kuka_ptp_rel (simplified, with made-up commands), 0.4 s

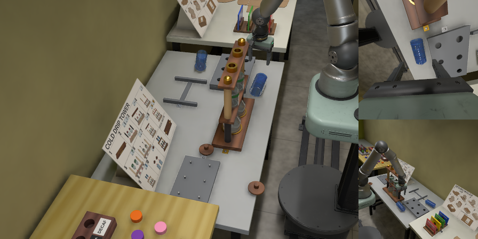R joints 50 23 28 132 -29 30 -76, 373 -169 184, -1 -6 -100, 98 -22 0, 74. Torso joints 538. Camera 178 1348 1217, 28 -69 -67, -95 -30 -8

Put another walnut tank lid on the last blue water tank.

PTP_REL {A1 -3.44, A2 10.84, A3 -5.73, A4 -0.61, A5 -8.73, A6 -9.16, A7 -0.62}
